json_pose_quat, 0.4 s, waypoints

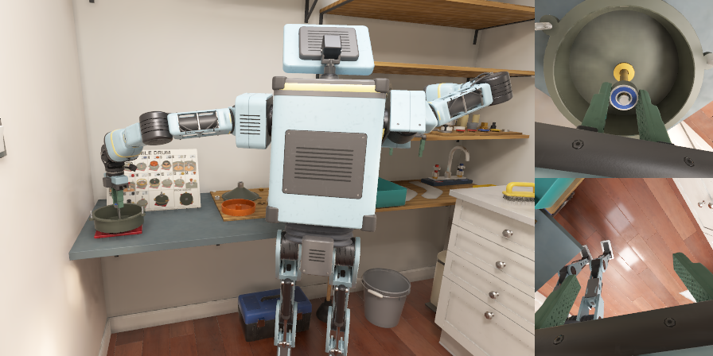R 326 -350 1117, 0 0 -100, 0 -100 0, 110. L -23 795 908, 0 0 -100, -53 -85 0, 30. Base. Camera -1169 5 1359, 95 16 -25, 17 -99 3
{"right": {"position": [0.326, -0.350, 1.117], "rotation": [0.001, -1.000, 0.000, 0.000], "gripper": 0.110}, "left": {"position": [-0.023, 0.795, 0.908], "rotation": [0.000, 0.961, -0.277, 0.000], "gripper": 0.030}, "base": [0.000, 0.000, 0.000]}

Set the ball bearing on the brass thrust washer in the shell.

{"right": {"position": [0.326, -0.348, 1.117], "rotation": [0.000, -1.000, 0.000, 0.000]}, "left": {"position": [-0.023, 0.795, 0.851], "rotation": [0.002, 0.961, -0.277, 0.000], "gripper": 0.018}}
